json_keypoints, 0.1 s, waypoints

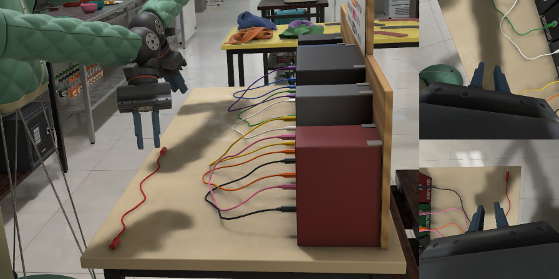R 620 -458 166, 12 -48 -87, -97 -25 0, 23. L 593 0 166, 26 43 -86, 85 -52 -1, 23. Base. Camera 946 -1605 567, -16 93 -32, 99 15 -7
{"right": {"points": [605.5, -399.4, 269.7, 641.1, -452.2, 165.7, 599.7, -463.0, 165.8]}, "left": {"points": [562.4, -51.8, 269.8, 611.6, -10.9, 166.1, 575.1, 11.5, 166.4]}, "base": [0.0, 0.0, 0.000]}

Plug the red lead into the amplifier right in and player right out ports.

{"right": {"points": [584.6, -478.0, 215.5, 612.4, -535.4, 111.6, 569.8, -539.9, 111.6]}, "left": {"points": [542.0, -101.7, 215.2, 586.7, -55.8, 111.5, 548.0, -37.4, 111.8]}, "base": [0.0, -0.1, 0.000]}
